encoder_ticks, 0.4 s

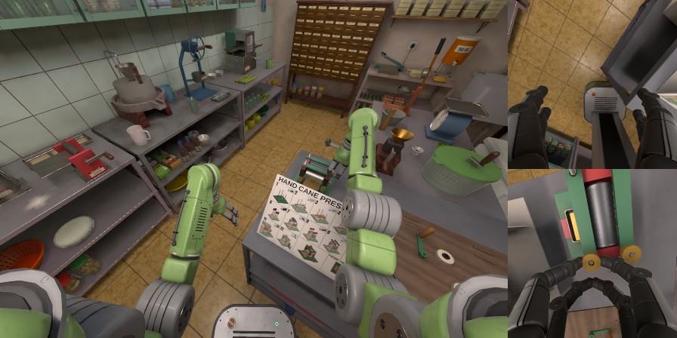R joints 16 29 66 15 55 -140 79, 612 -346 172, 3 1 -100, 75 -66 1, 18, tips 18 -18 145, 18 16 145, -18 4 145, -18 -5 145. L joints -8 -35 90 59 116 152 -146, 434 148 88, 0 0 -100, 0 -100 0, 126, tips 18 74 147, 18 -74 147, -18 -74 147, -18 74 147. Torso joints 686. Base. Camera 113 1 713, 69 1 -72, 1 -100 0
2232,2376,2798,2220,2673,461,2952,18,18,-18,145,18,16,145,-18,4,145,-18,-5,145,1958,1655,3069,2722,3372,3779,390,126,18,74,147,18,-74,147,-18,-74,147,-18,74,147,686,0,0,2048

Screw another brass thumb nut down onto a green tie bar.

2217,2338,2847,2218,2682,447,3586,3,18,13,128,18,-27,117,-18,-35,112,-18,35,113,1958,1658,3067,2724,3364,3788,382,126,18,74,147,18,-74,147,-18,-74,147,-18,74,147,684,0,0,2048
